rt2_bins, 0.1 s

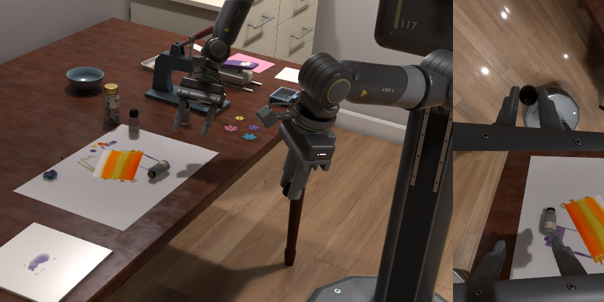R 263 -520 97, 71 11 -70, 19 -98 3, 61. L 639 -100 268, 0 -17 -99, -68 -72 12, 24. Camera 1652 285 912, -78 -40 -48, -48 88 6

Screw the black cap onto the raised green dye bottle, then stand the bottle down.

0 134 127 126 127 142 144 121 128 128 128 128 128 128 210
